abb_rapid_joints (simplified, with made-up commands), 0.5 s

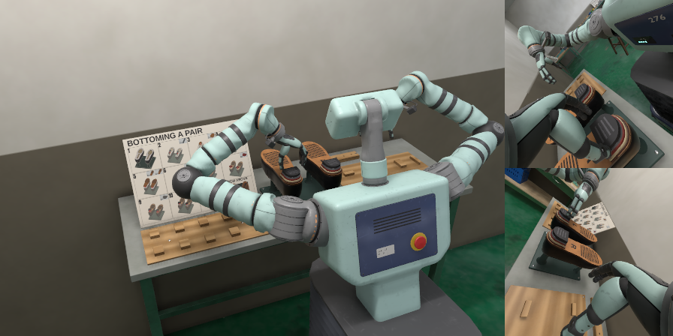R joints 71 89 -11 122 -96 98 154, 437 -225 227, 0 0 -100, 57 82 0, 81, tips 12 -10 103, 18 88 104, 3 89 105. L joints 92 70 -36 122 -89 93 141, 406 100 200, 0 0 -100, 2 100 0, 57, tips 13 -4 104, 17 -74 105, 3 -74 105. Torso joints 118. Base. Camera -710 601 913, 82 -27 -51, -33 -94 -4
T_ROB_R: MoveAbsJ [70.6,88.9,-11.5,121.7,-96.3,98.3,154.1], v10, fine, tool0;
T_ROB_R: g_MoveTo 80.6;
T_ROB_R: Set_thumb [12.3,-10.2,103.3];
T_ROB_R: Set_index [18.1,87.9,104.3];
T_ROB_R: Set_middle [3.0,89.1,105.3];
T_ROB_L: MoveAbsJ [92.2,69.8,-36.4,122.4,-89.3,92.6,140.9], v10, fine, tool0;
T_ROB_L: g_MoveTo 57.5;
T_ROB_L: Set_thumb [12.9,-4.0,104.5];
T_ROB_L: Set_index [17.4,-74.1,105.4];
T_ROB_L: Set_middle [3.0,-74.0,105.2];
Set_torso [118.3];
Set_base [0.0,0.0,0.0];

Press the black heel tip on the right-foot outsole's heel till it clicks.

T_ROB_R: MoveAbsJ [70.7,88.8,-11.5,121.7,-96.4,98.3,154.1], v10, fine, tool0;
T_ROB_R: Set_thumb [12.3,-10.1,103.3];
T_ROB_L: MoveAbsJ [98.8,59.9,-41.1,120.8,-95.1,90.9,150.7], v150, fine, tool0;
T_ROB_L: g_MoveTo 43.2;
T_ROB_L: Set_thumb [13.0,-11.9,104.5];
T_ROB_L: Set_index [17.3,-66.7,105.4];
T_ROB_L: Set_middle [3.0,-65.9,105.2];
Set_base [0.0,0.1,0.0];
